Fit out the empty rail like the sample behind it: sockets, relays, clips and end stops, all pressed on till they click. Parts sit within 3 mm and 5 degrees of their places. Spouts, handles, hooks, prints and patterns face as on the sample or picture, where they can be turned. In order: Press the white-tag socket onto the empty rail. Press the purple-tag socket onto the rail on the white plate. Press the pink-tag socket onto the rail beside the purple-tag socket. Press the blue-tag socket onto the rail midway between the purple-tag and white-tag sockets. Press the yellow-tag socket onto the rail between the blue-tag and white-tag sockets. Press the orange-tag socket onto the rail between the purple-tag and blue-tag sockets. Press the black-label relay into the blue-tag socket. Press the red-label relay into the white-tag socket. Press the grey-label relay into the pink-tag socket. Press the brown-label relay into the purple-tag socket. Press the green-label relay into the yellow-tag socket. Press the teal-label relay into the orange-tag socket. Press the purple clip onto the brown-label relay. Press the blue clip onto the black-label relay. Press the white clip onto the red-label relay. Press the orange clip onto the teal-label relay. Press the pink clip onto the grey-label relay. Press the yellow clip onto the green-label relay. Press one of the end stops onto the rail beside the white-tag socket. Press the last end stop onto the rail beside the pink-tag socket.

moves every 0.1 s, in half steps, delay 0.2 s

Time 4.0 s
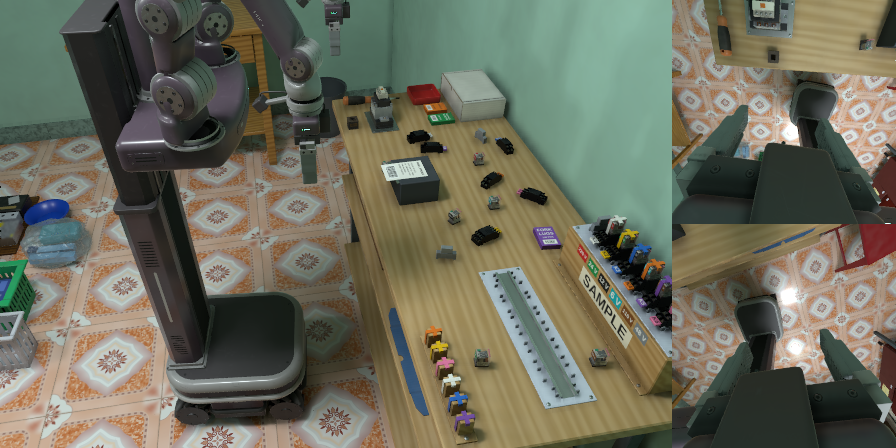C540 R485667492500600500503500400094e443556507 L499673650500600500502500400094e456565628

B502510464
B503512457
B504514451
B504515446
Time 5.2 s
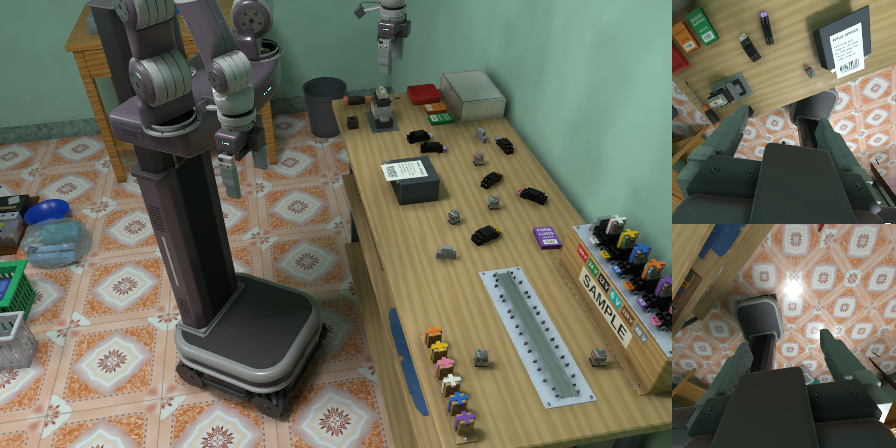C540 R452668482500600500456500410094e423556513 L539673614500600500455500411094e489565616

B507523415
B507523415
B507524416
B506523417
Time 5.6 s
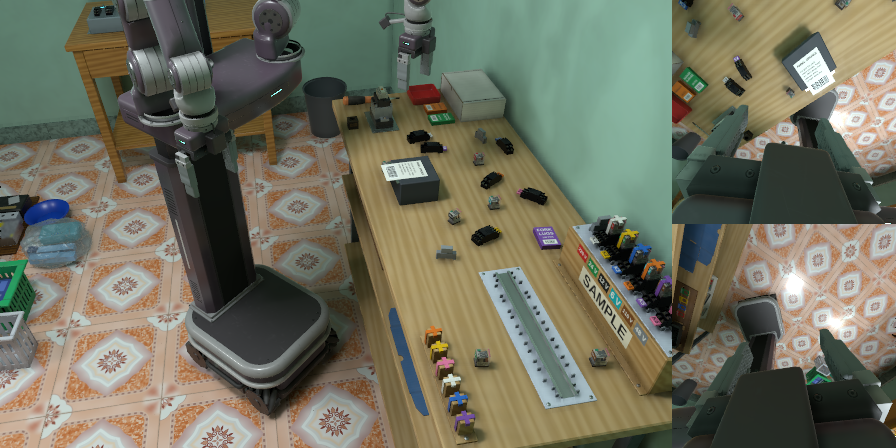C540 R434667483500600500435500424094e414556520 L551673589500600500434500425094e503565603

B506522418
B506522421
B506522424
B506520427
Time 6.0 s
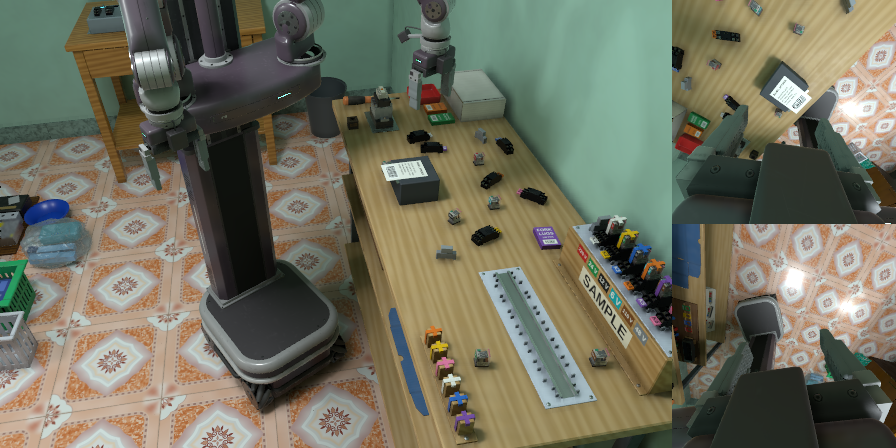C540 R417667488500600500418500443094e407556529 L557673562500600500417500444094e514565588

B506519431
B505518436
B504517441
B504515446
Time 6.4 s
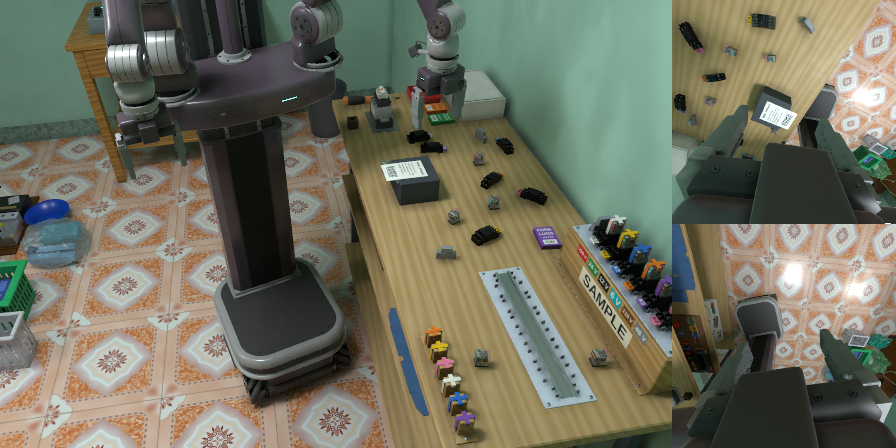C540 R404668496500600500408500462094e403556539 L557673538500600500407500463094e520565572

B504513452
B503511459
B502510465
B502508472
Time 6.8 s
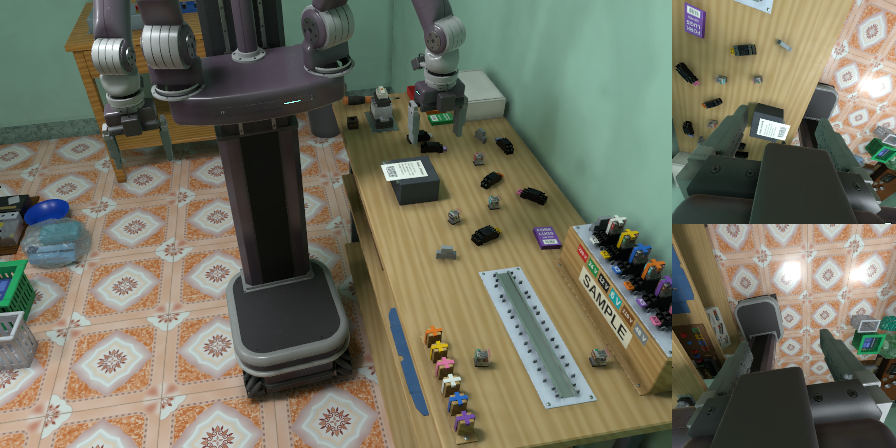C540 R396667504500600500403500477094e401556546 L553673522500600500402500478094e522565560

B501506479
B501503487
B500502494
hold
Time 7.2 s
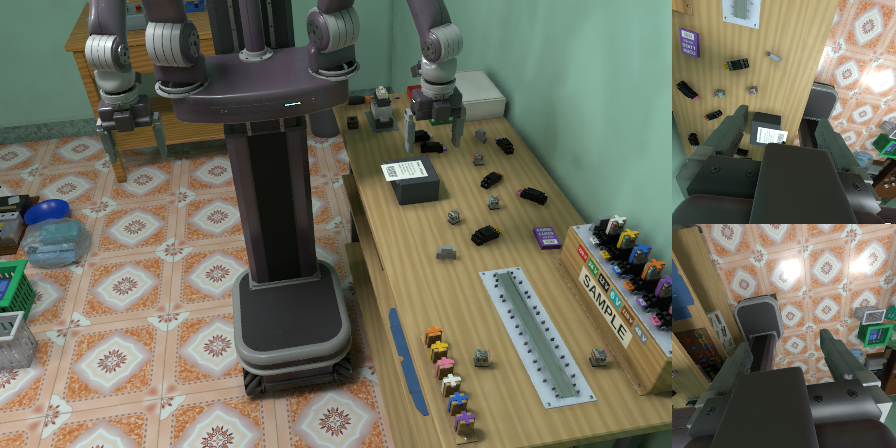C540 R392668508500600500401500484094e401556550 L550673513500600500401500486094e522565554

hold
hold
hold
L503502512500490500460
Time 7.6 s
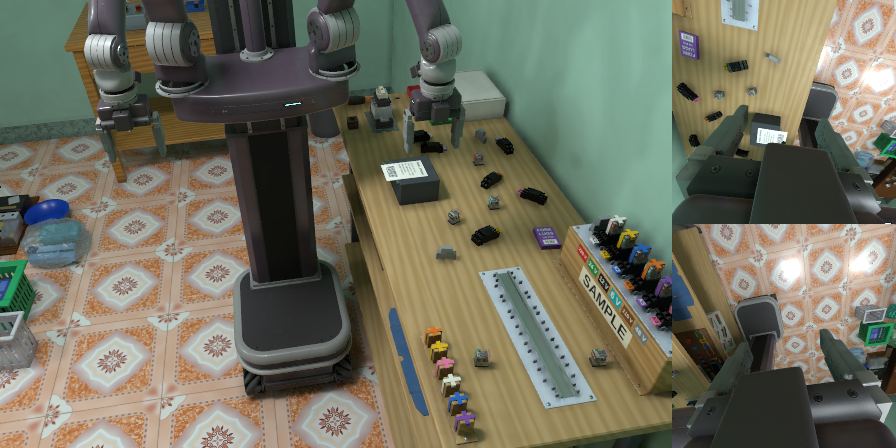C540 R392668508500600500401500485094e401556551 L550673513500600500401500486094e522565553

L507508523500476500460
L514516538500460500460
L517520550500444500482
L519524559500434500500
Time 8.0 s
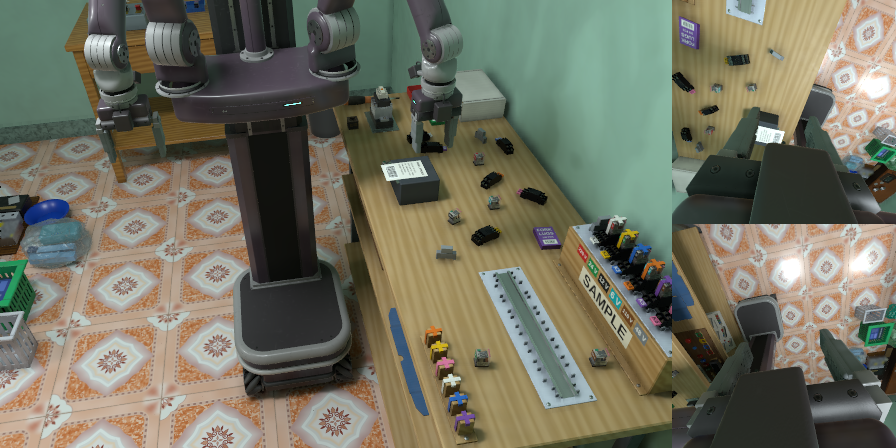C540 R392668508500600500401500485094e401556551 L551675516500600500403500474054e523565554

L521528568500428500500
L522528569499424498500
L519528568502424499500
L517530569502424499500
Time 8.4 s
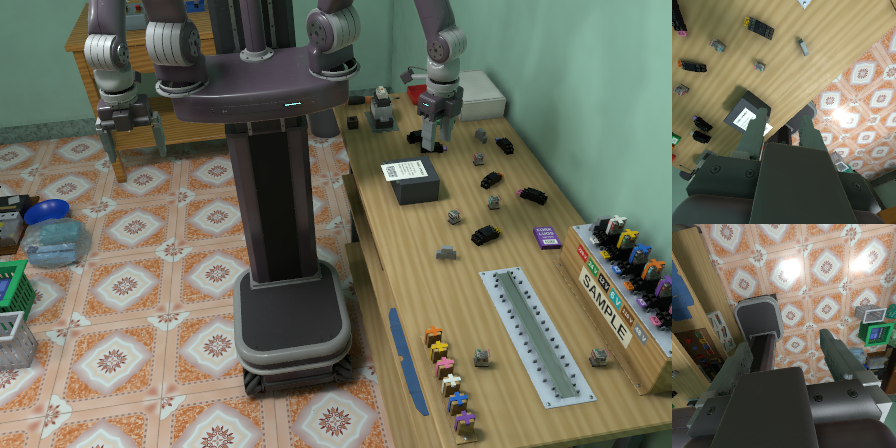C540 R392668508500600500401500485094e401556551 L556680529499600499428499431046e527565557

L517530569502424499500
L517528569500424500500
L515528568500424500500
L513530569502424499500
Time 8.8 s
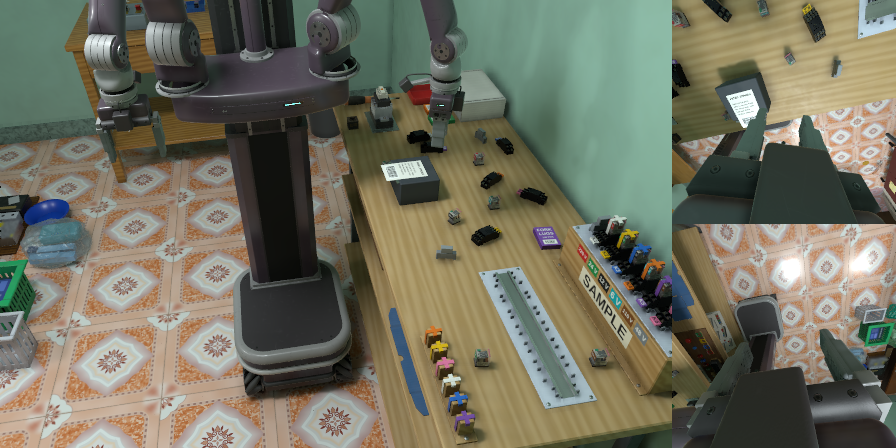C540 R392668508500600500401500485094e401556551 L560687543499600500477500403046e532567562

L513530569502424499500
L511530570502424499500
L511528570502424499500
L508528569502424499500
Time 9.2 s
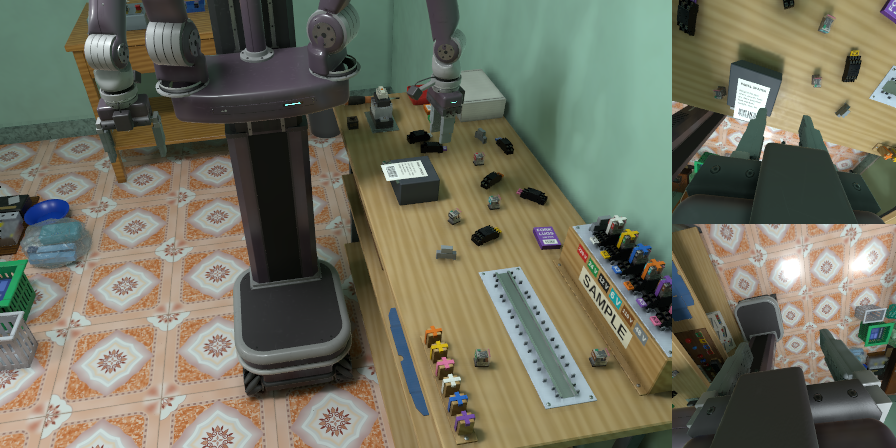C540 R392668508500600500401500485094e401556551 L563694558499600499534500406046e539570568

L508528569502424499500
L507528570502424499500
L505530571502424499500
L505530571502424499500
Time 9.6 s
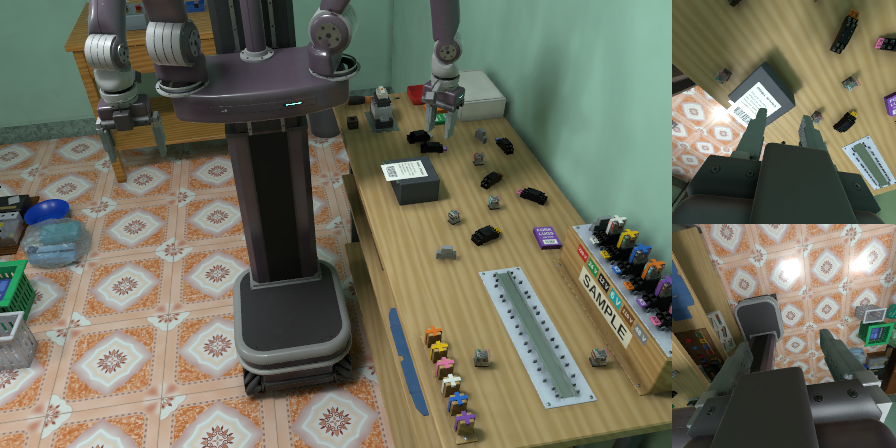C540 R392667508500600500401500485094e401556551 L565700573499600500579500439046e546574576

L504530569502424499500
L504528569501424497500
Re500502500 L501528568499426498500e527524558
L500528571500424500500e526524560
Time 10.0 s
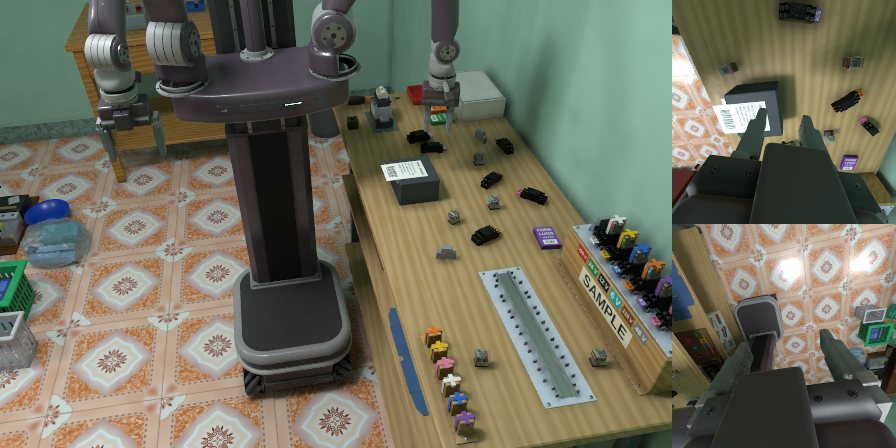C540 R392667508500600500401500485094e401556551 L566707587500600500600500492046e552580586

L498530572500424500500
L495532569502424499500
L495530569502424499500
L493530570502424499500
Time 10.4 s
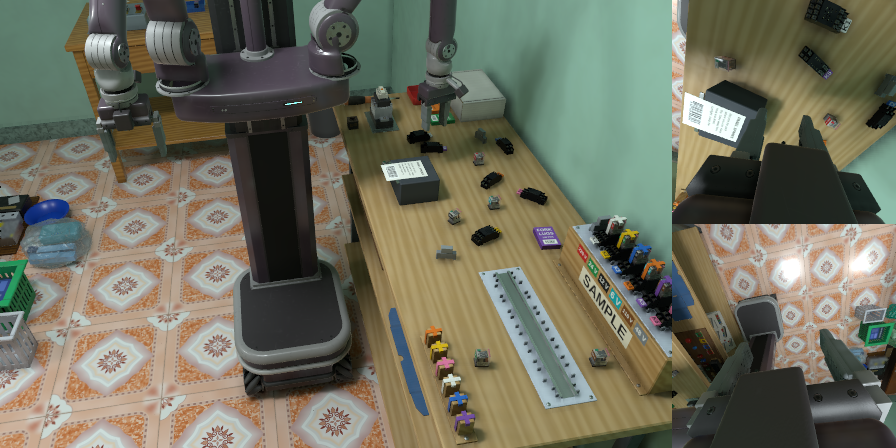C540 R392667508500600500401500485094e401556551 L567712601499600499591501541046e556585599

L492530568502424499500
L492530568502426499500
L491530569500424500500
L491532570500424500500
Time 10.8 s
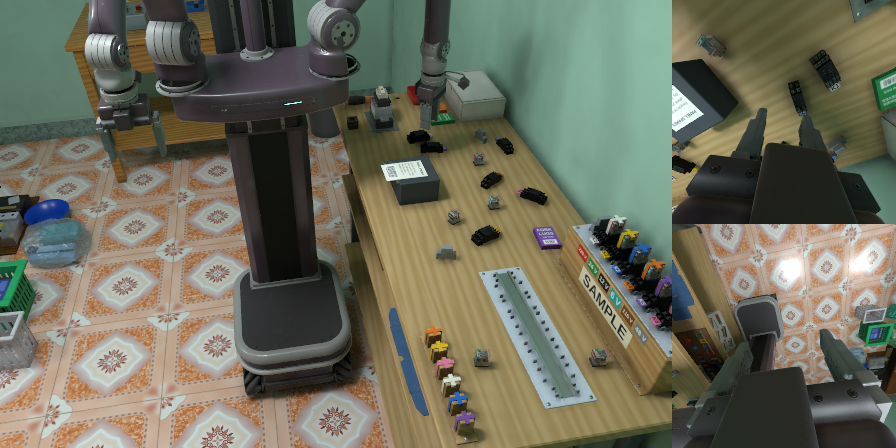C540 R392667508500600500401500485094e401556551 L566719616500600500555500584046e557592612

L491532569502426499500
L490534562502432499500
L489534552502444499500
L494532534500464500500
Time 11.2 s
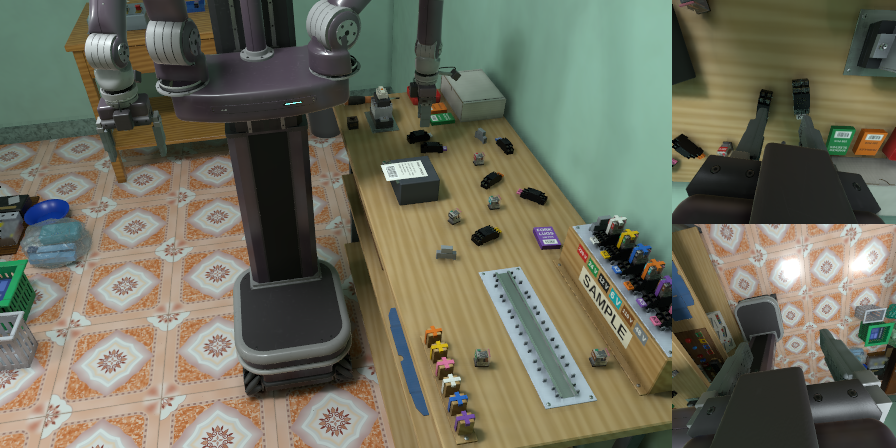C540 R392667509500600500401500485094e401556551 L564726630500600499501501600046e556598626

L498528514500482500500
L500518504
hold
hold
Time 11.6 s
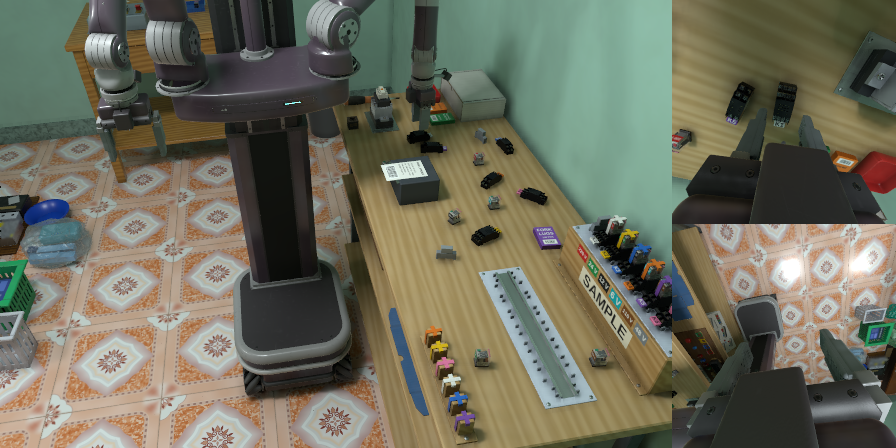C540 R392667509500600500401500485094e401556551 L562733638500600499472501596046e555606633

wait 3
L499496498
hold
hold
L499498498
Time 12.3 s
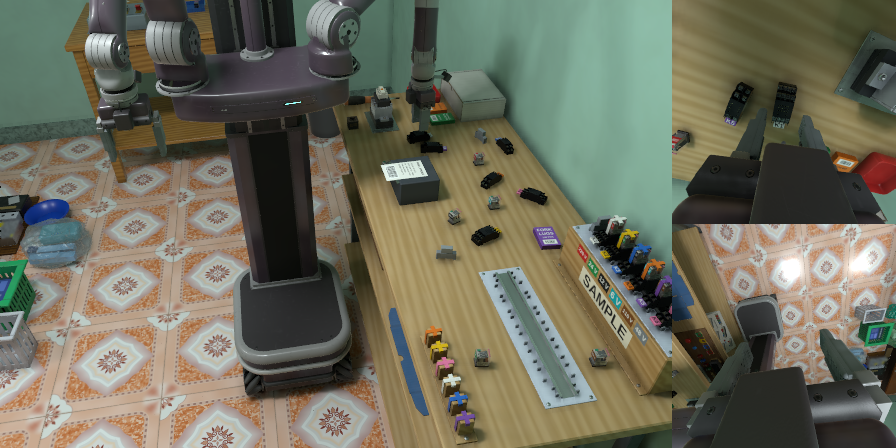C540 R392667509500600500401500485094e401556551 L562734638500600499472501596046e555607633

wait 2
L496506497
L496514495503500501500
L496520495503502501500
L498524496
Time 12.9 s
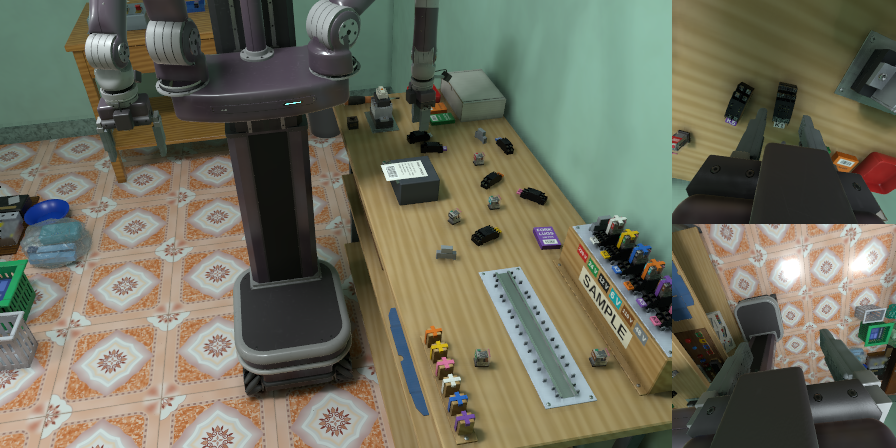C540 R392667509500600500401500485094e401556551 L562734638500600499472501596046e555607633

L499528498
L497530499
L497524499
L499514498
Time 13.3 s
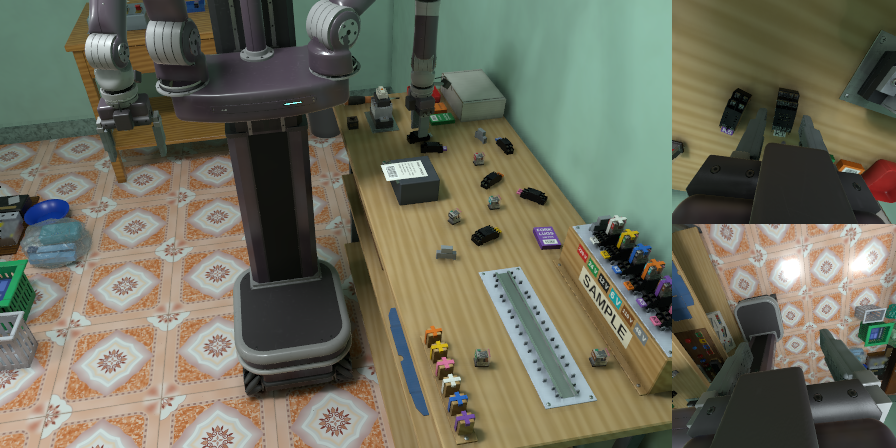C540 R392667509500600500401500485094e401556551 L562740638499600500472499596046e555612632

L500508500
L500504500
hold
hold
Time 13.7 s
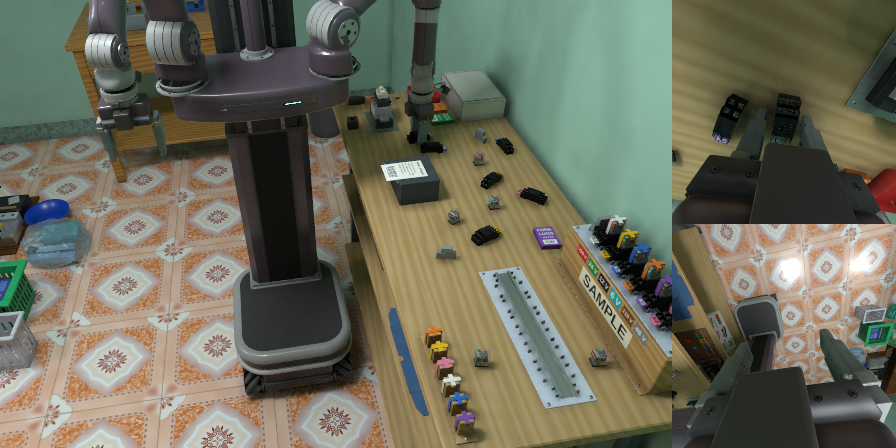C540 R392667509500600500401500485094e401556551 L562744637499600500472499596046e555617632

hold
L499498498500500500460
L499498498500500500460
L497500499500500500463
hold
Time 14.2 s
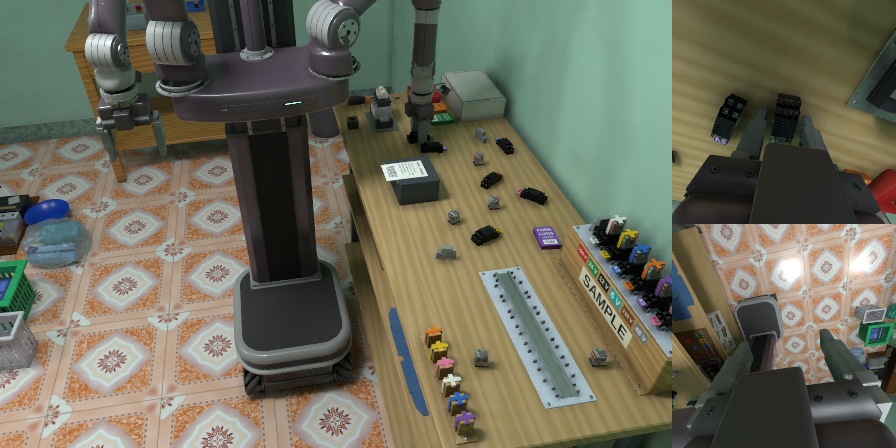C540 R392667509500600500401500485094e401556551 L562744638500600500472499596046e555617632

hold
hold
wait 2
L499484498
L499468498
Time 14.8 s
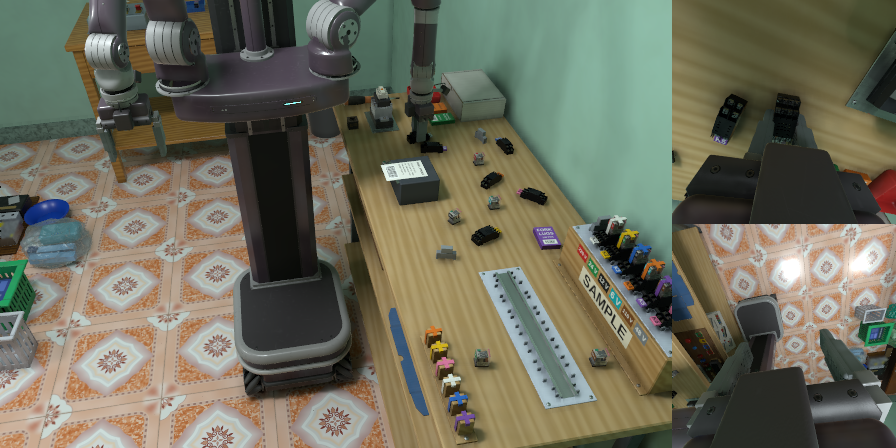C540 R392667509500600500401500485094e401556551 L562744638500600500472500596028e555617632

L499450494500504500500
L500442482500510500500
L506448457500526500500
L513462430500544500500
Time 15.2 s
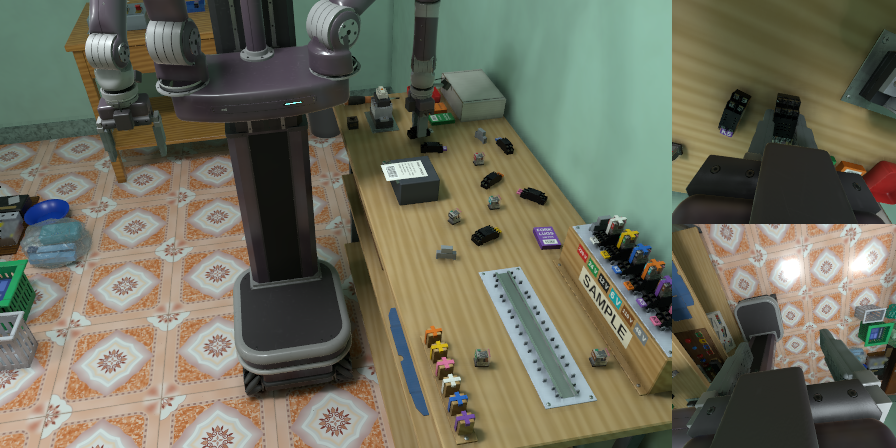C540 R392667509500600499401500485094e401556551 L562738637500600501473499596028e555611632

L519478405500560500500
L523490390498570501500
L526496386498576501500
L526496386498576501500
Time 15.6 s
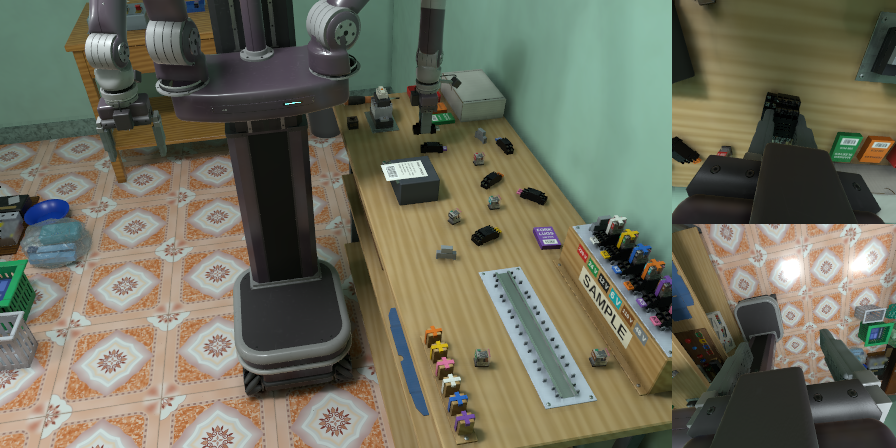C540 R392667509500600499401500485094e401556551 L565730624500600501503499600028e557603619

L527496385498576501500
L527498385497576499500
L527498385497576499500
L527496388498576501500
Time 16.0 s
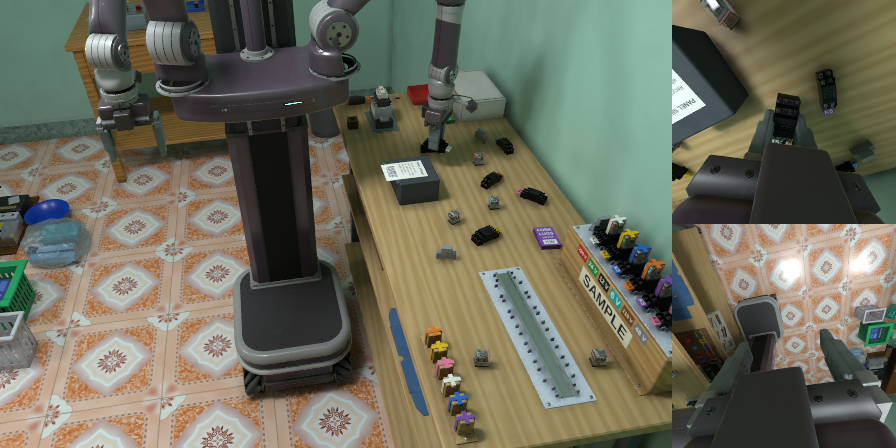C540 R392667508500600500401500485094e401556551 L570729600499600502556499583028e563602598

L526496392498572501500
L527496399497568499500
Re500502500 L523494418497554499500e512498432
L516494446498534501500
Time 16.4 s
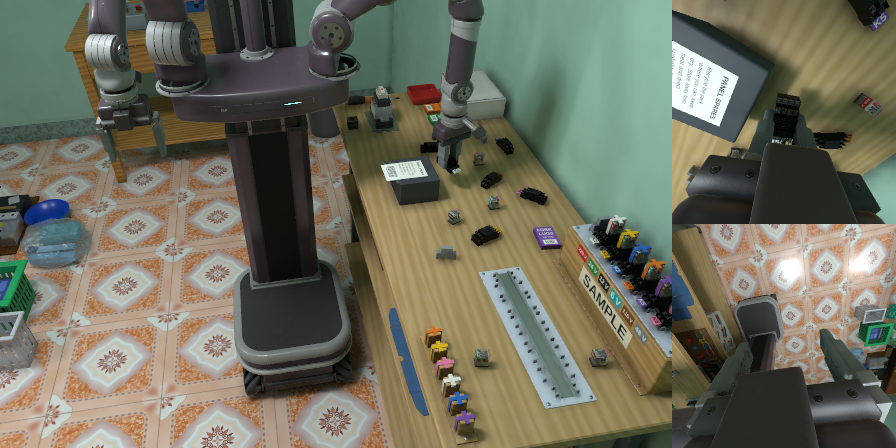C540 R392667508500600500401500485094e401556551 L574729579500600502588500547028e568602577

L512498464497524499500
L506498480497514499500
hold
hold
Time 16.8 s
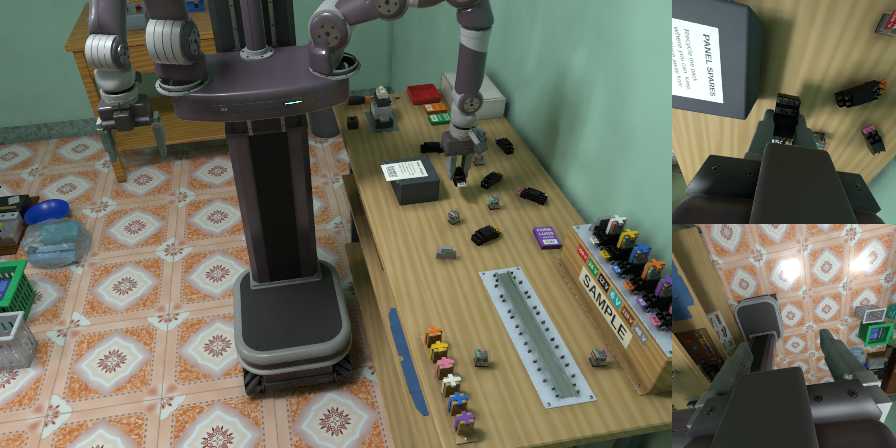C540 R392668508500600500401500485094e401556551 L578729563500600500599500512028e570602566

L498500501
hold
hold
hold
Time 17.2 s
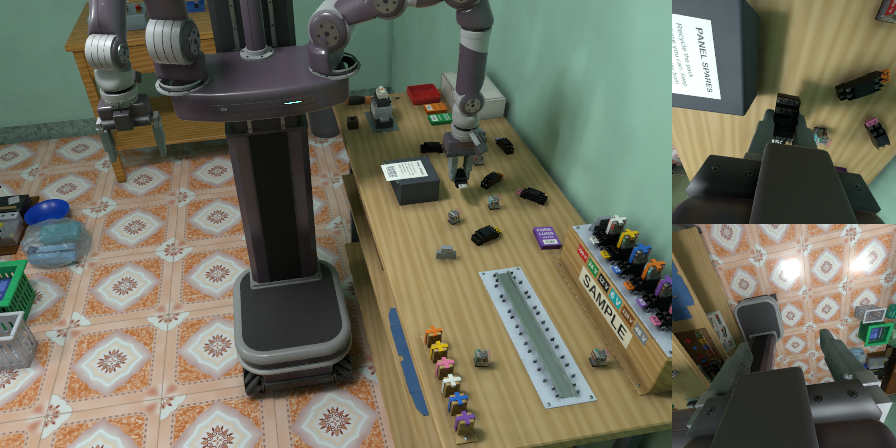C540 R392667508500600500401500485094e401556551 L579729562500600500599500510028e569602565

hold
L499486494500506500500
L501476484500512500500
L505476464502526499500
L510482442502540499500
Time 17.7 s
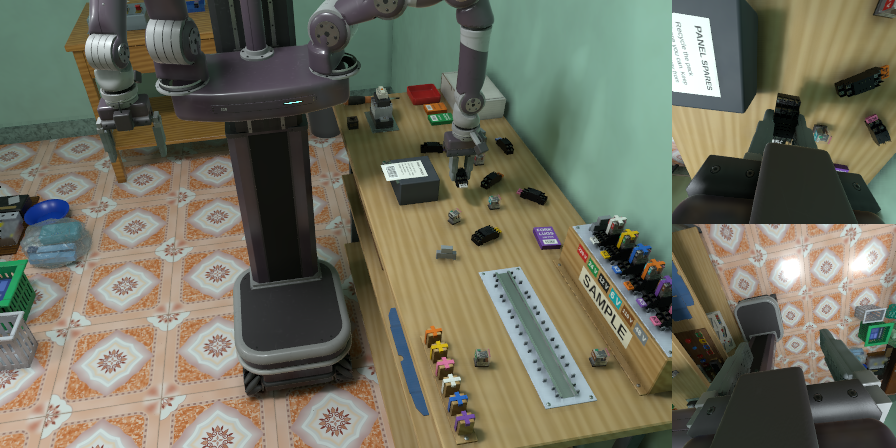C540 R392667508500600500401500485094e401556551 L579728561500600499600500508028e569601565

L517492419502556499500
L524498400500566500500
L524500391500572500500
L524502391500574500500
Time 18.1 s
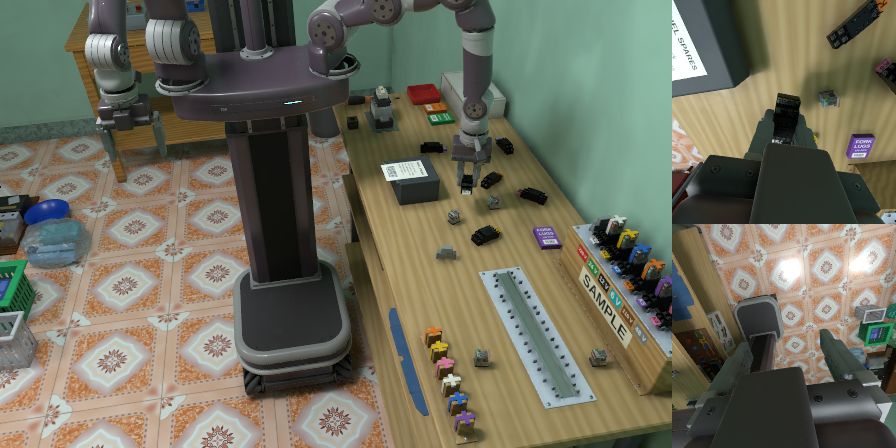C540 R392667508500600500401500485094e401556551 L582725546500600500596500474028e566599556

L524502391498574501500
L524502391498574501500
L523502394497572499500
L521504399497568499500
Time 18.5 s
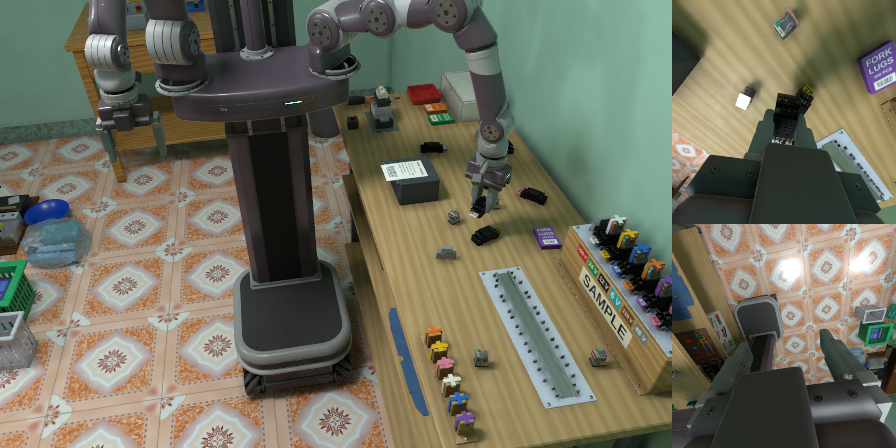C540 R392667508500600500401500485094e401556551 L588726523500600501569501427028e561606543

L518506412497560499500
L515508429497550499500
L510512451498534501500
L506514471498520501500
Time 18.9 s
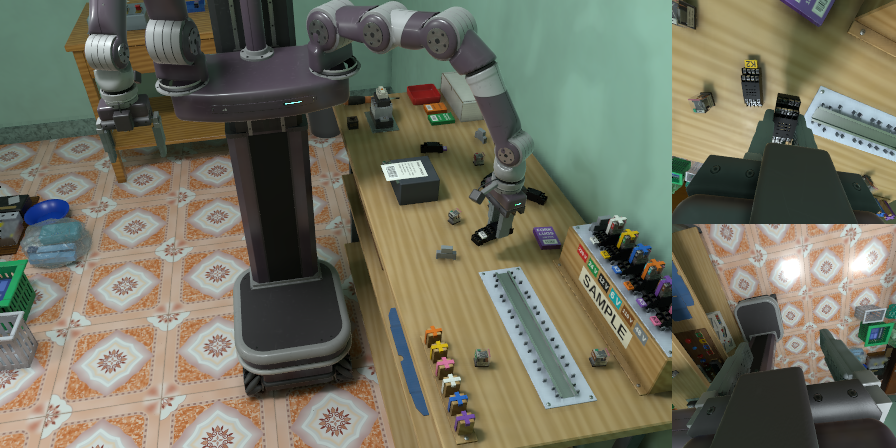C540 R392668508500600500401500485094e401556551 L592728504500600501532501405028e558616534

L502508486497510499500
hold
hold
hold
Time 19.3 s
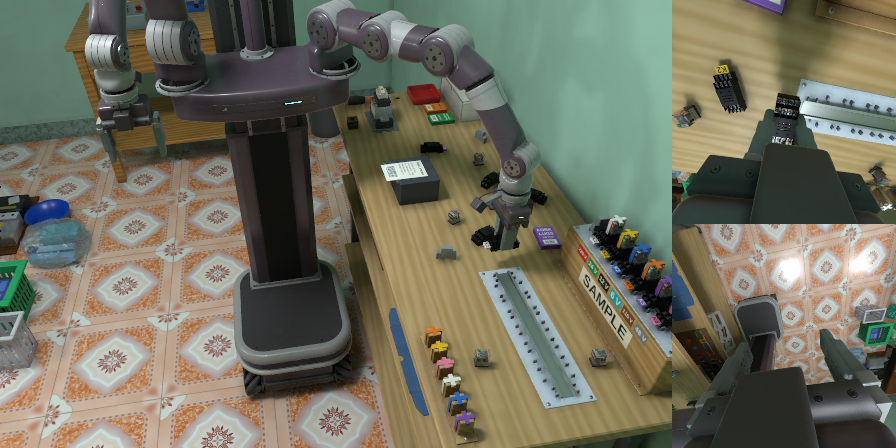C540 R392667508500600500401500485094e401556551 L593731496500600500515500401028e557624531

L499498503
hold
L497498504
L498498505
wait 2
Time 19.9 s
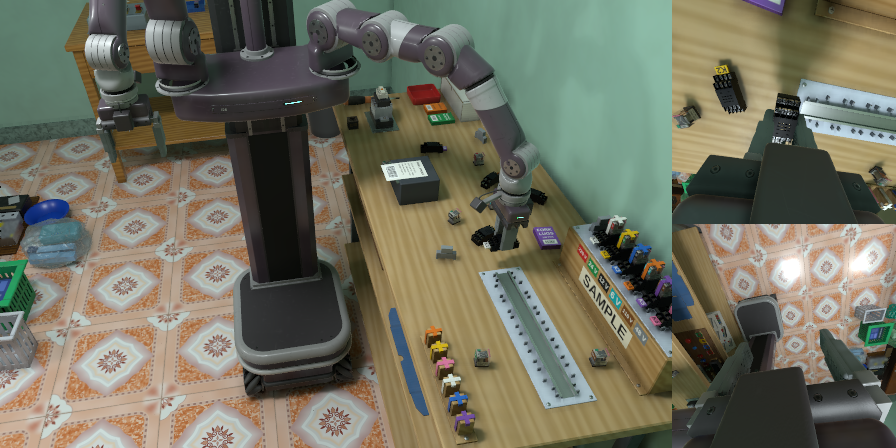C540 R392668508500600500401500485094e401556551 L593731497500600500515500401028e557624532

hold
B504500500
B515500501
B530500502
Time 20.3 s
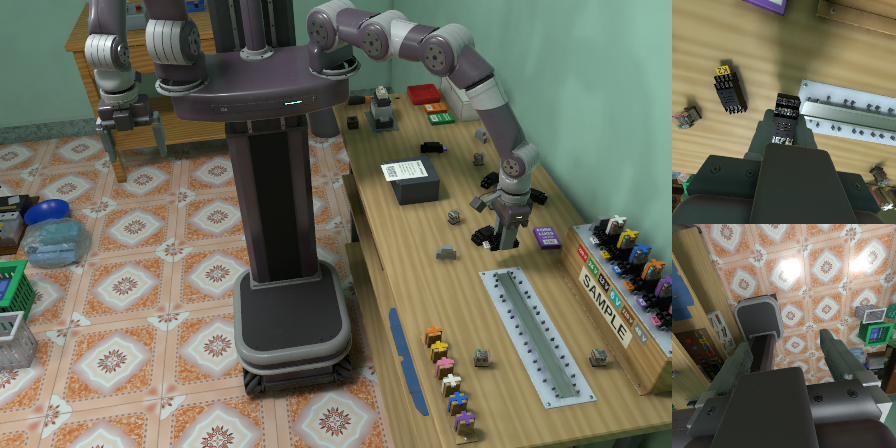C540 R392667508500600500401500485094e401556551 L593731497500600500515500401028e557624532

B541500503
B546500503
B542499503
B532499502
